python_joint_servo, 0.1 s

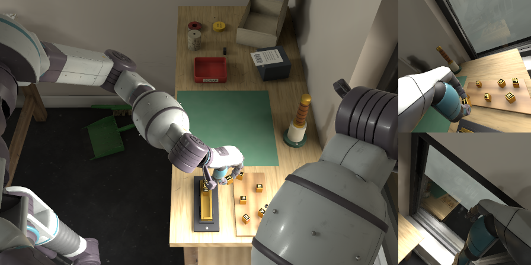R joints 97 48 -60 94 -114 91 -142, 756 -277 591, 0 0 -100, 100 0 0, 119, tips 21 -14 152, 30 130 154, 6 130 155. L joints 44 34 -65 118 6 -100 87, 571 89 97, 7 3 -100, -90 -43 -8, 4, tips 22 -41 152, 24 -75 154, 9 -56 79. Torso joints 567. Base. Camera 344 -610 1244, 12 61 -78, 98 -18 1
right.servo_j([1.692, 0.843, -1.054, 1.632, -1.984, 1.596, -2.470])
right.gripper.move(0.119)
right.move_thumb(0.021, -0.014, 0.152)
right.move_index(0.030, 0.130, 0.154)
right.move_middle(0.006, 0.130, 0.155)
left.servo_j([0.765, 0.602, -1.130, 2.058, 0.104, -1.753, 1.526])
left.gripper.move(0.004)
left.move_thumb(0.022, -0.041, 0.152)
left.move_index(0.024, -0.075, 0.154)
left.move_middle(0.009, -0.056, 0.079)
torso.move(0.567)
base.move(0.000, 0.000, 0.000)

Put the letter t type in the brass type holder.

right.servo_j([1.694, 0.843, -1.053, 1.635, -1.984, 1.599, -2.469])
left.servo_j([0.751, 0.657, -1.162, 2.136, 0.096, -1.660, 1.457])
left.gripper.move(0.000)
left.move_thumb(0.025, -0.061, 0.146)
left.move_index(0.027, -0.056, 0.147)
